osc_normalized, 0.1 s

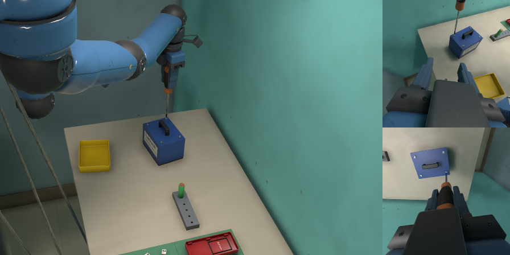R 486 278 251, 0 0 -100, -22 98 0, 30. L 314 403 209, 74 -38 -56, -51 -86 -10, 55. Base. Camera 67 -898 1076, 31 71 -63, 94 -34 9

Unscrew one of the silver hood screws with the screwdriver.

[0.000, 0.000, 0.000, 0.000, 0.000, -0.355, 0.99, 0.000, 0.000, 0.000, 0.000, 0.000, 0.000, -0.16, 0.000, 0.000, 0.000]
